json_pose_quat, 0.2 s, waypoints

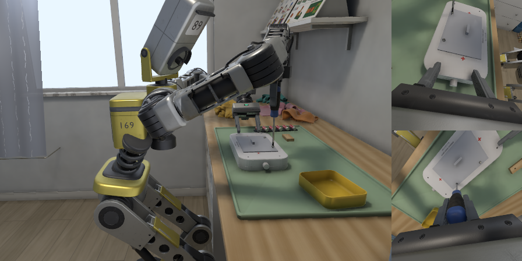R 410 -58 211, 0 0 -100, 50 86 0, 29. L 368 142 63, 0 -75 -66, -100 0 0, 70. Base. Camera 136 -999 383, 1 96 -27, 100 -2 -2
{"right": {"position": [0.410, -0.058, 0.211], "rotation": [0.002, -0.262, -0.965, -0.002], "gripper": 0.029}, "left": {"position": [0.368, 0.142, 0.063], "rotation": [0.293, 0.642, -0.645, 0.292], "gripper": 0.070}, "base": [0.000, 0.000, 0.000]}

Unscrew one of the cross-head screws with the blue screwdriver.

{"right": {"position": [0.410, -0.059, 0.209], "rotation": [0.002, -0.002, -1.000, -0.002], "gripper": 0.000}, "left": {"position": [0.367, 0.142, 0.055], "rotation": [0.288, 0.644, -0.648, 0.286]}}
